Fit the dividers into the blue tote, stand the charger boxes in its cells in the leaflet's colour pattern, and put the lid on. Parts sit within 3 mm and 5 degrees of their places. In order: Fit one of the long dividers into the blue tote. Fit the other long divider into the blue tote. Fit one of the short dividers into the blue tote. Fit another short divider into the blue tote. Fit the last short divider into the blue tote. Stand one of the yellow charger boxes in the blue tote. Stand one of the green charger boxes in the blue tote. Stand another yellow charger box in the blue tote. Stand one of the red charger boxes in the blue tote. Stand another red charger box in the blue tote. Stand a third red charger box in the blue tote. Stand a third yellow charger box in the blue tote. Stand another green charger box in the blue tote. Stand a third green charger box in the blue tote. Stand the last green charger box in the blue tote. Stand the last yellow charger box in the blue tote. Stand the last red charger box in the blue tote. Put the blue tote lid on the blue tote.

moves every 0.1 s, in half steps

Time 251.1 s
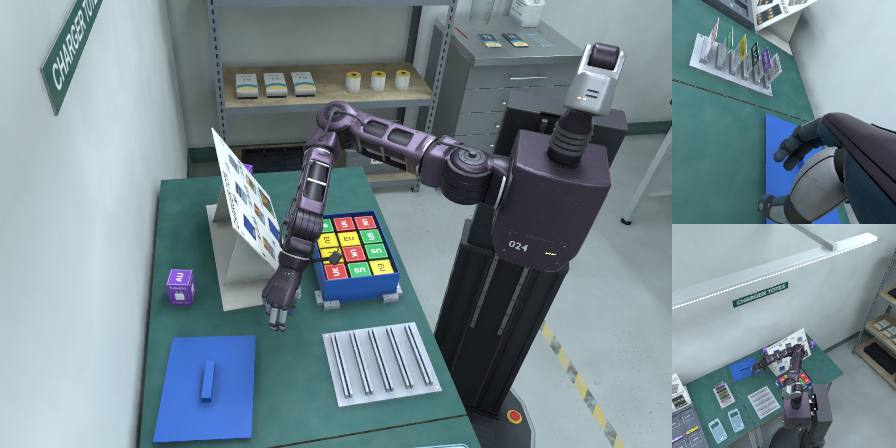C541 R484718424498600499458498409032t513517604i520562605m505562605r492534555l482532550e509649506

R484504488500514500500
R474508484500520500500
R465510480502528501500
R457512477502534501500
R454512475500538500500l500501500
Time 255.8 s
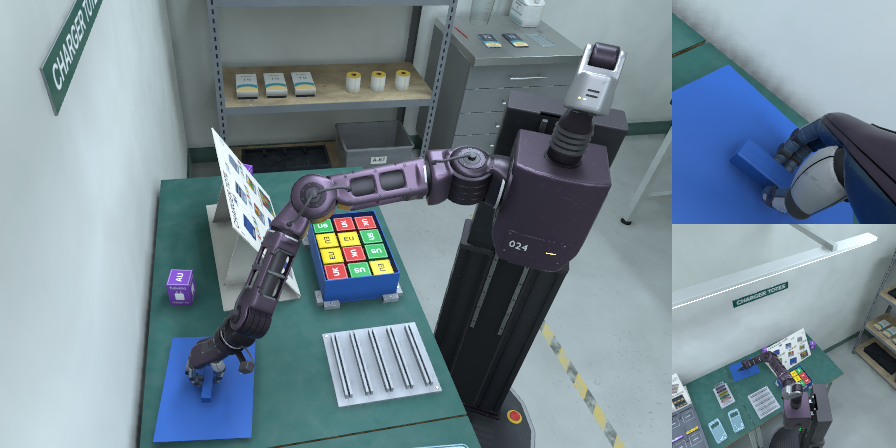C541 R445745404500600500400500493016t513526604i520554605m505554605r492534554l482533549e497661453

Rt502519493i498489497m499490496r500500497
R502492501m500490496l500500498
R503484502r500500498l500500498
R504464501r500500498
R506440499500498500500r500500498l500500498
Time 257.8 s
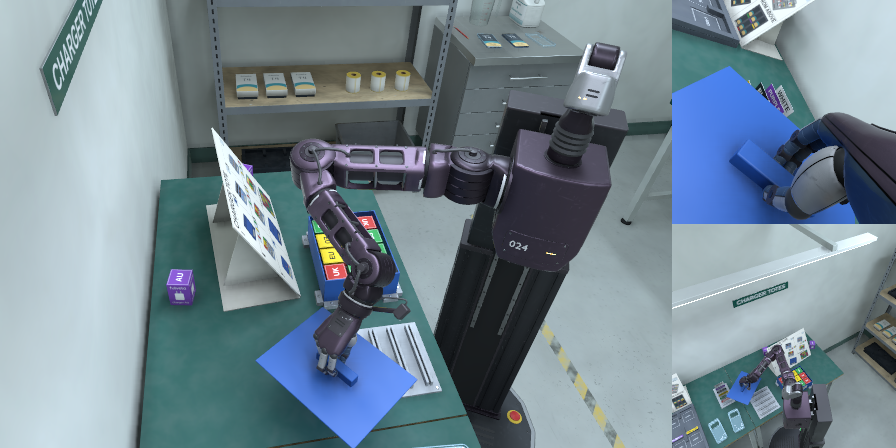C541 R513711391500600500436500423015t513526604i519553605m505553605r492535548l482535543e496651469

R603494480500466500500t501519493m499491497r500501499
R589494482498470499500
R573496488500476497500e498478454
R553498491501482498500e501474461
R533496494500490500500
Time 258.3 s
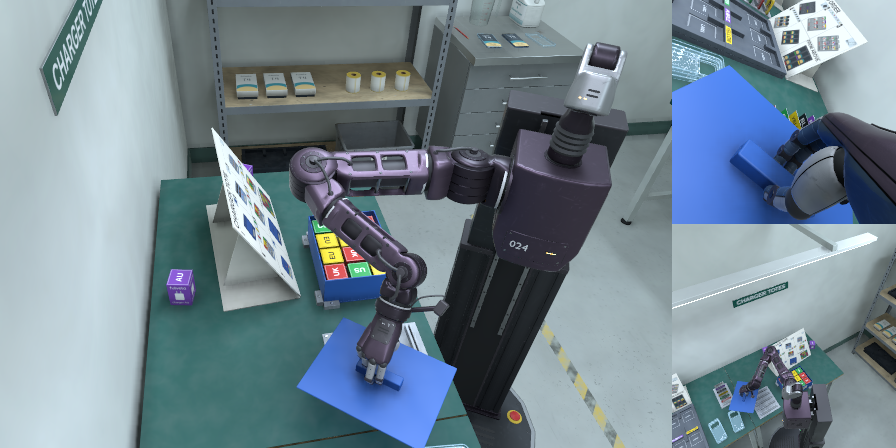C541 R531710387500600500453501411015t512526604i519553605m505553605r492536547l482535543e496649457

R520498497500494500500
R508498499
hold
hold
B500500498
B499501492
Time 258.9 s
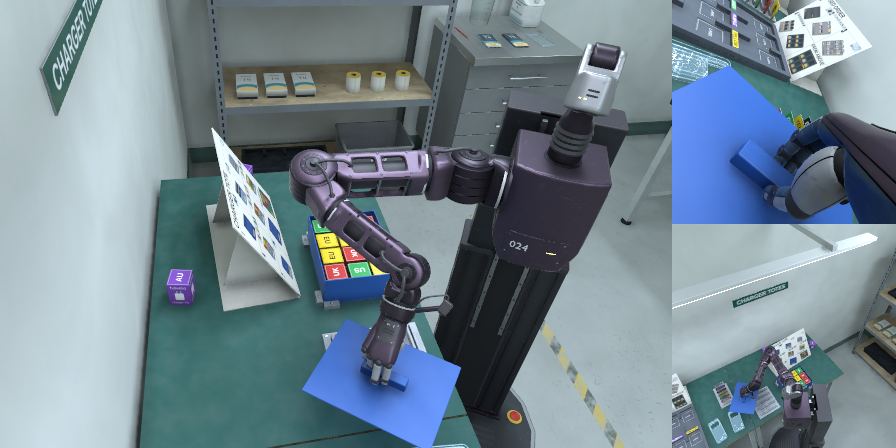C541 R533710387501600500455500411015t512526604i519553605m505553605r492536547l482535543e496649455

B497502482
B496503472
B494504462
B493504453
B492505445
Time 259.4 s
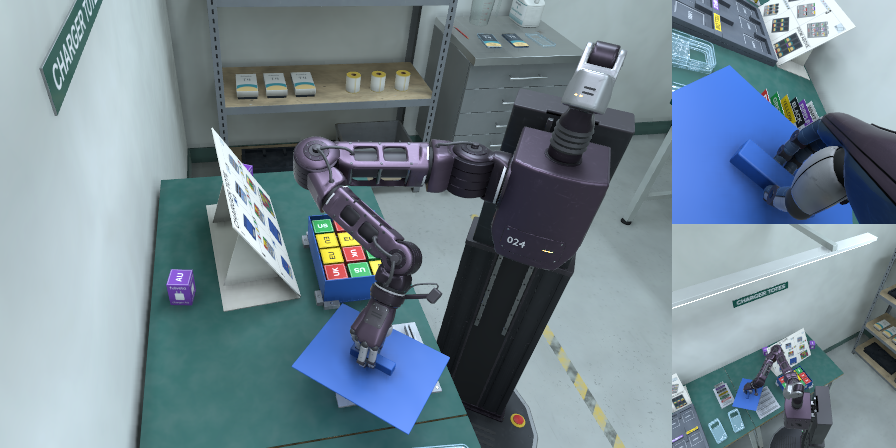C541 R527710398501600500446501416015t512526604i519553605m505553605r492536547l482535543e498649470

B491506438
B490508431
B489508425
B488508421
B488508417
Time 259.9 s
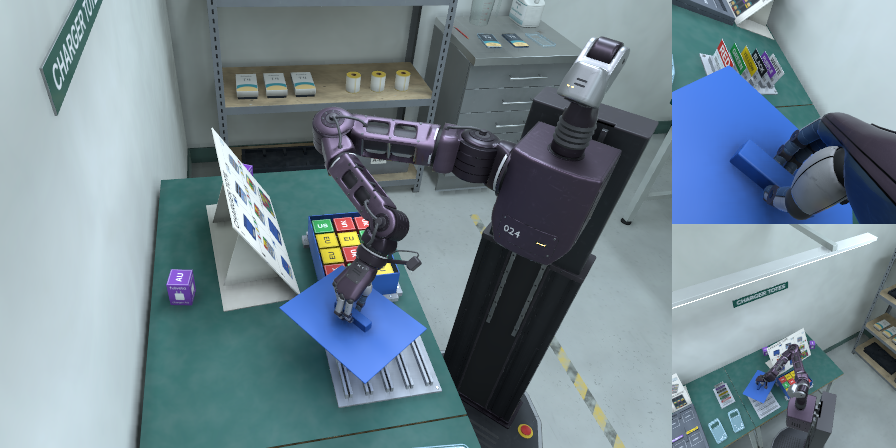C541 R518710426501600500427501432015t512526604i519553605m505553605r492536547l482535543e508649502

B488509415
B488510413
B487509413
B487509415
B488508418
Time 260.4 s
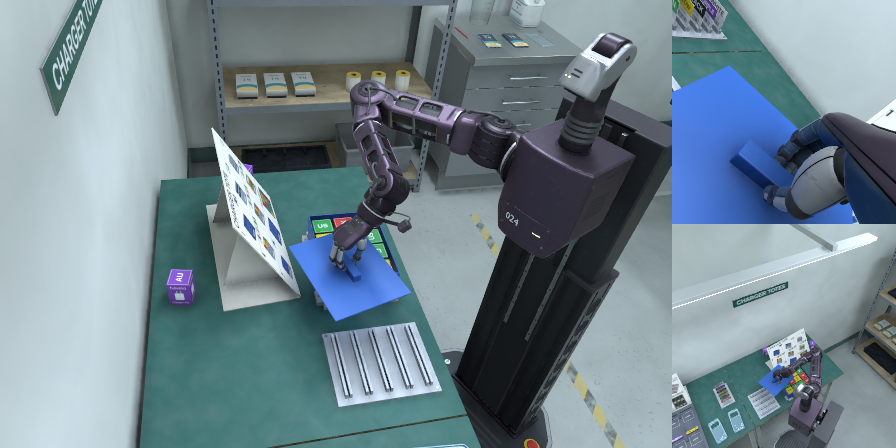C541 R518710462501600500410500457015t512526604i519553605m505553605r492536547l482535543e531649538

B489509420
B489508424
B490507430
B491506436
B492506444
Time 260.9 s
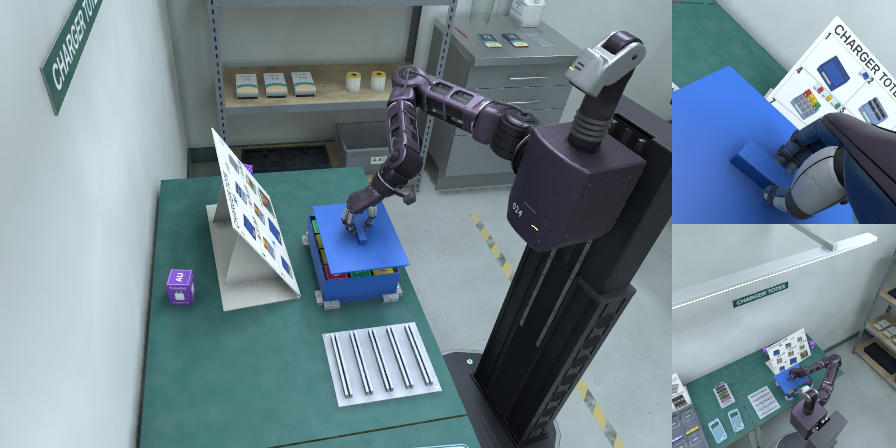C541 R525710489500600500402500480015t512526604i519553605m505553605r492536547l482535543e557649561

B493505452
B494504462
B496503471
B497502481
B499501491
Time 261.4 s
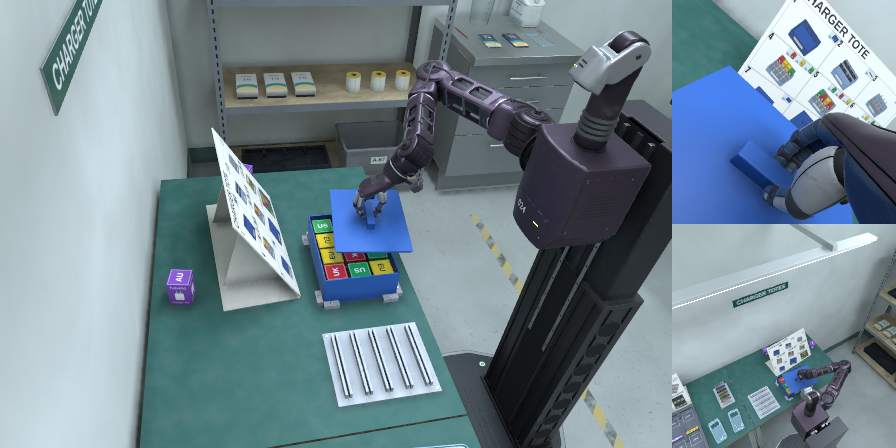C541 R532710505500600499400500495015t512526604i519553605m505553605r492536547l482535543e573649570

hold
hold
R493504493500496500500t500519493m500491496
R483510486500492500500
R469520475500488500500
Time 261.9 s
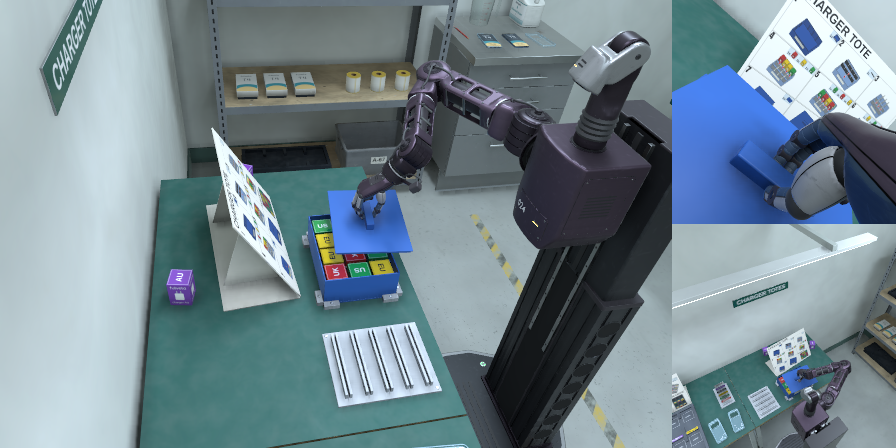C541 R531711504501600500400500492015t512526604i519553605m505554605r492536547l482535543e572649569

R457530467500484500500
R459538468500484500500
R467540477500486500500
R484532488
R496522495
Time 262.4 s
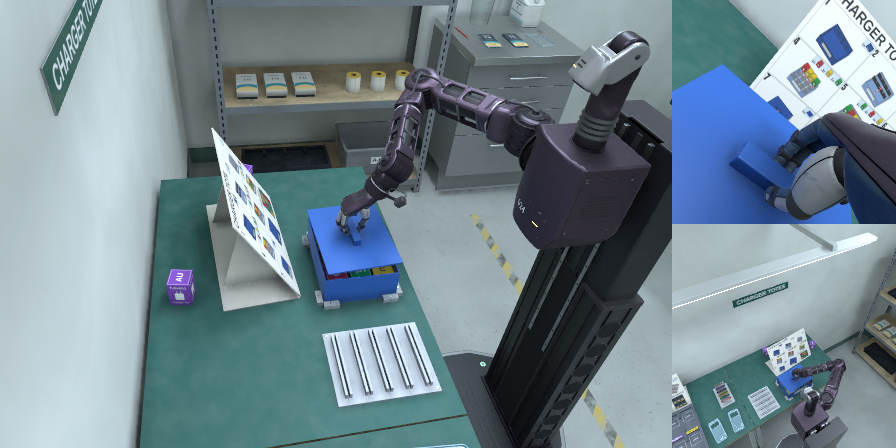C541 R522720498501600500402501481015t511526604i519553605m505554605r492536547l482535543e565652563

Rt503518493
hold
hold
hold
hold
R503500500
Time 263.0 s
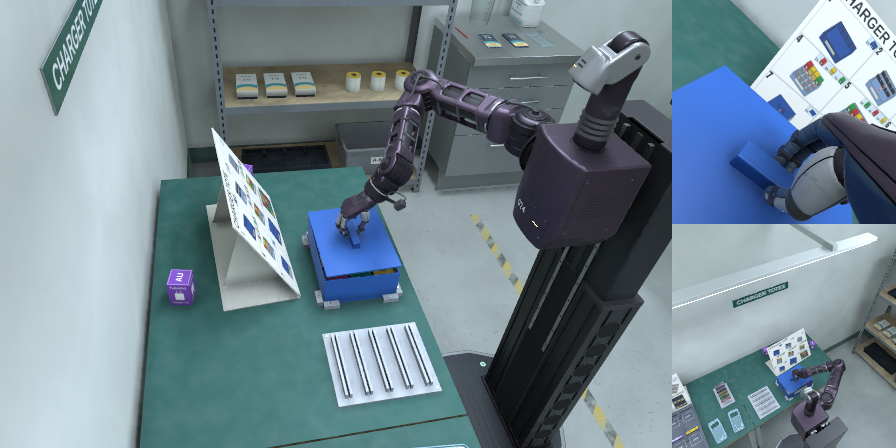C541 R522721498501600500402501481015t512526604i519553605m505554605r492536547l482535543e565653563

hold
hold
hold
R503500500500502503500
R503504500501504506500
R502508497
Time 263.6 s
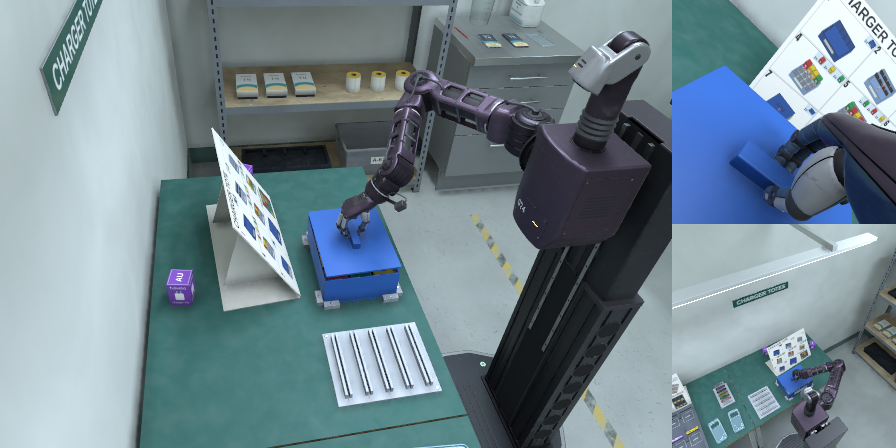C541 R522722498499600500402499483015t512526604i519553605m505554605r492536547l482535543e565654563

R502510497
R501510498
R503510500
R501506498
hold
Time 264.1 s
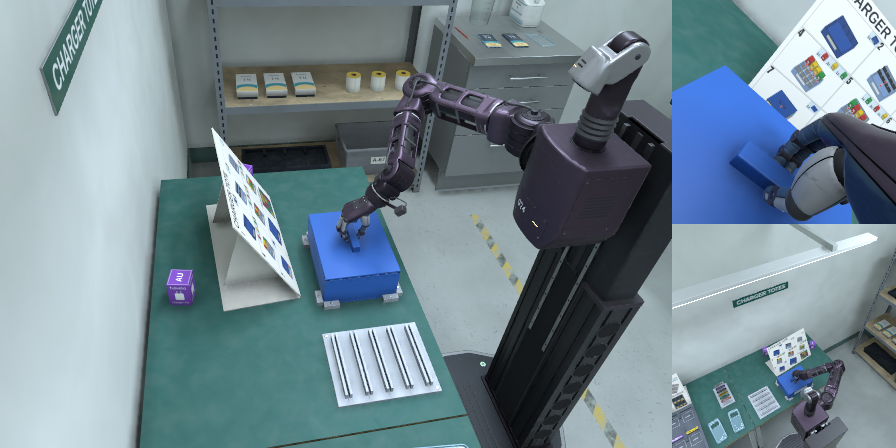C541 R522725498499600500401499483015t512526604i519553605m505554605r492536547l482535543e565655563

hold
hold
R501502498
R501508498
R501508498
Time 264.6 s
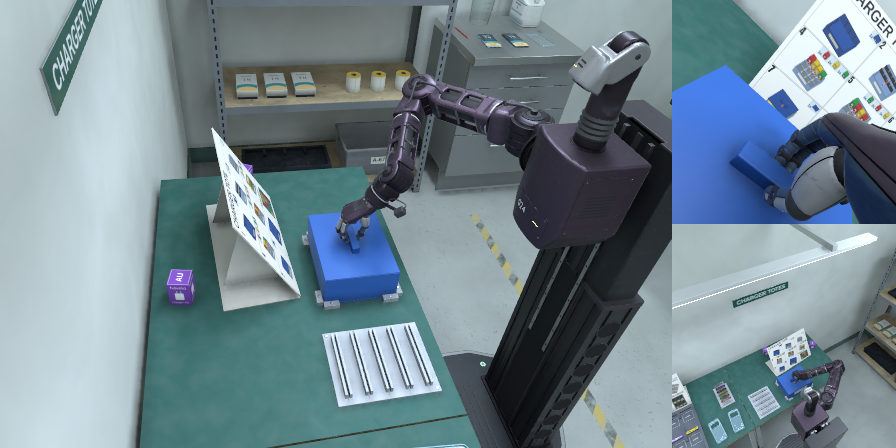C541 R522726498498600500401498483015t512526604i519553605m505553605r492536547l482535543e564656562

R503504500t502514496i500493498m500492497
R503502500t501505499i500498499m500497499
R503500500t500499500i500501500m500501500
Rt500497500i499503500m500503500
Rt500495500i499505500m500505500
R501500498t500493500i500506500m500506500r500500503l500499503
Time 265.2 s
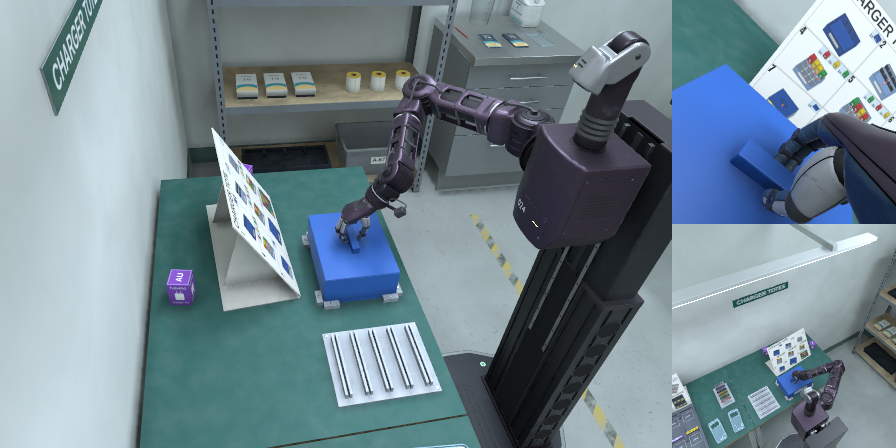C541 R522726498499600500401499483023t512522604i519557605m505558605r492536547l482535543e565656562

Rt500495500r500499503
Ri501502500m500502500r500498506l501498505
R501494498t501499500r500500503l500500503
R501484498r500500503l500500503e502488504
R503466500t501488500i500512500m500512500r500500502e506478509
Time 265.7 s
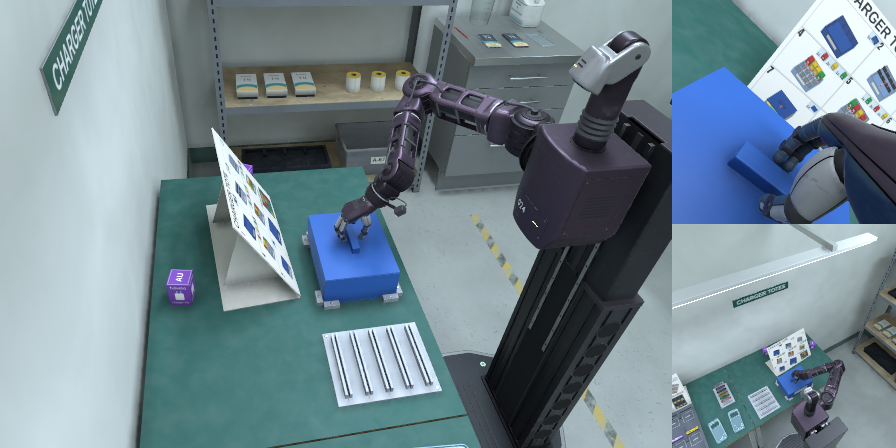C541 R522724498499600500401499483031t513518604i520561605m505561605r492535553l482534548e565655563

R506444499t500485500i500515500m500515500e509470511
R513428499r500500502l500500501e516468516
R522422501r500499502l501499501
R528428503t500498500
R529442504
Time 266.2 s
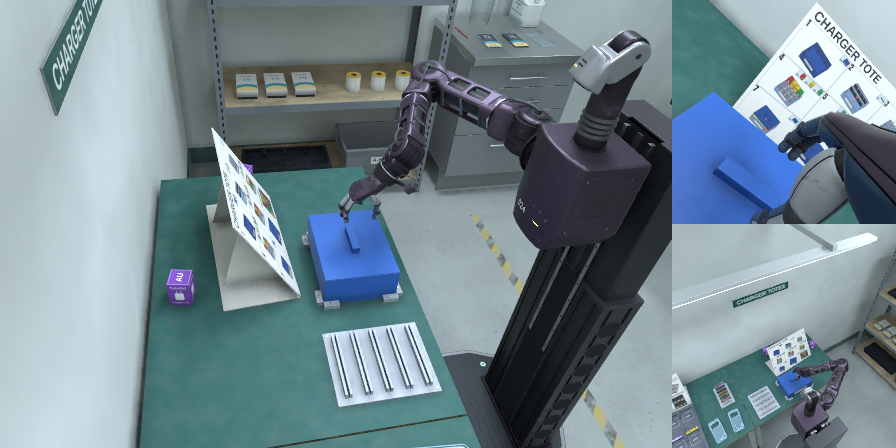C541 R527707499498600500401498483060t512503604i520575605m505576605r492533556l482533550e568648566

R527458504500500500500
R519474501
R511486498
R504494498
hold
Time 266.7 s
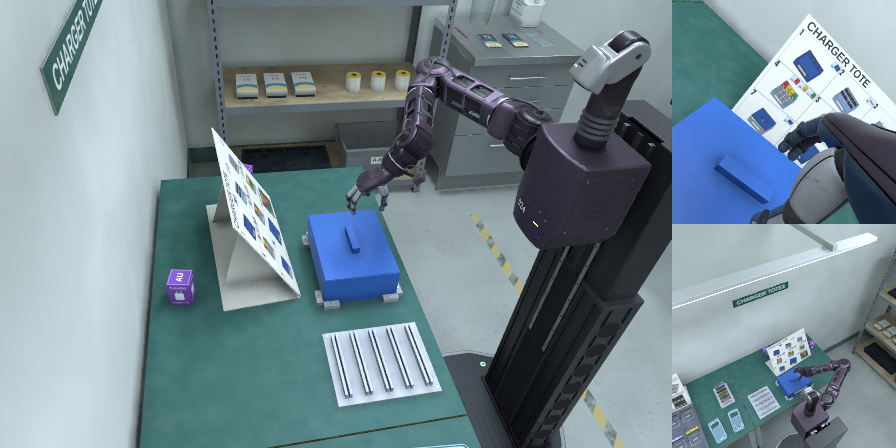C541 R530702500498600500401498483060t512503604i520575605m505576605r492533556l482533550e571646568

hold
hold
hold
hold
hold
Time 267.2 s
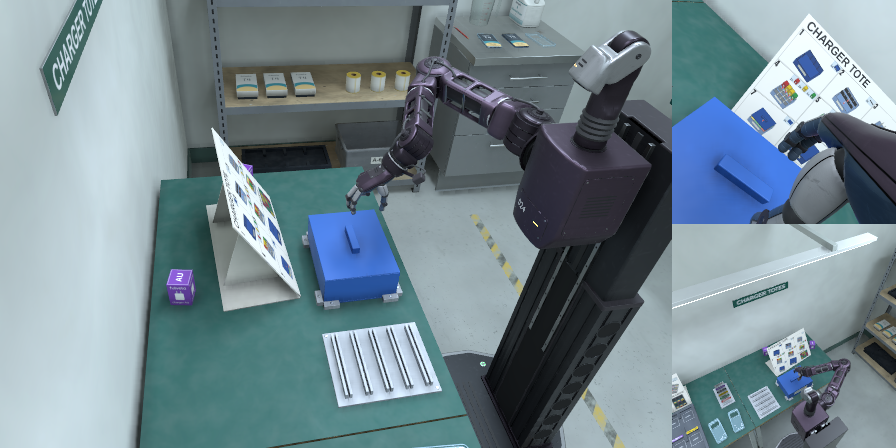C541 R530702500498600500401498483060t512503604i520575605m505576605r492533556l482533550e571646568

hold
hold
hold
hold
hold
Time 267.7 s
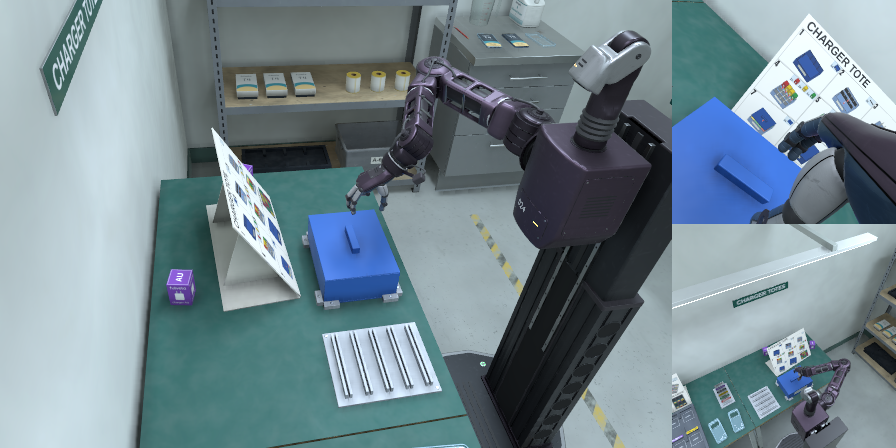C541 R530702500498600500401498483060t512503604i520575605m505576605r492533556l482533550e571646568

done
